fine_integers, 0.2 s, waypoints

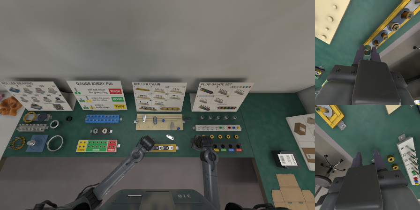R 237 -271 97, 0 1 -100, 91 -41 -1, 37. L 232 58 100, 0 0 -100, -87 -50 0, 24. Base. Head 0 69. Camera 216 0 950, 36 0 -93, 0 -100 0
23693,-27089,9653,-26258,-17069,-60,3695,23167,5839,9992,-27178,15734,7,2391,0,0,0,3,11984

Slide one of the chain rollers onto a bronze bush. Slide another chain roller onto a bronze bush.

24294,-30679,7453,-26902,-16180,10,3695,23199,5831,10015,-27177,15735,-1,1694,-8,20,-2,6,11984
